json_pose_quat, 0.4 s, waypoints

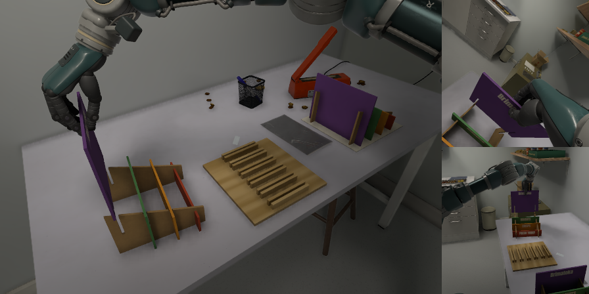R 709 -61 278, 2 4 -100, 48 88 4, 0, tips 16 38 124, 21 55 126, 4 53 126, -12 50 121, -28 50 110. Base. Camera 293 201 544, 37 -70 -61, -89 -45 -4
{"arm": {"position": [0.709, -0.061, 0.278], "rotation": [0.005, 0.245, 0.969, 0.020], "gripper": 0.000, "thumb": [0.016, 0.038, 0.124], "index": [0.021, 0.055, 0.126], "middle": [0.004, 0.053, 0.126], "ring": [-0.012, 0.050, 0.121], "little": [-0.028, 0.050, 0.110]}, "base": [0.000, 0.000, 0.000]}

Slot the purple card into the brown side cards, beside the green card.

{"arm": {"position": [0.709, -0.063, 0.267], "rotation": [0.008, 0.243, 0.970, 0.021], "thumb": [0.016, 0.049, 0.120], "index": [0.020, 0.047, 0.123], "middle": [0.004, 0.051, 0.124], "ring": [-0.013, 0.049, 0.121], "little": [-0.028, 0.051, 0.110]}, "base": [0.000, 0.000, 0.001]}
